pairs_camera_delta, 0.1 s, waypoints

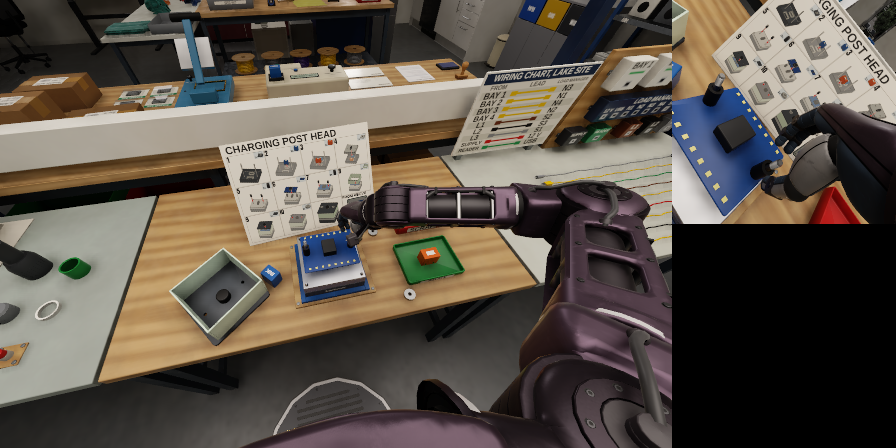R 36 23 598, 1 62 78, -53 -66 53, 34, tips 13 16 105, 20 63 106, 5 63 105, -8 34 56, -18 33 50. Base. Head -13 52. Camera 642, 0 -62 -78

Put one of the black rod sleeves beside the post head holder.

position x=+2 y=+9 z=+15 rotation rx=+0.0 ry=+0.0 rz=-0.1 grip=-10 thumb thumb_x=+0 thumb_y=+5 thumb_z=+0 index index_x=+0 index_y=-6 index_z=+0 middle middle_x=+0 middle_y=-5 middle_z=+0 ring ring_x=+0 ring_y=+0 ring_z=-1 little little_x=+0 little_y=-1 little_z=+0 | base forward=+0 left=+1 turn_left=+0.0 | head pan=+0.7 tilt=+0.2
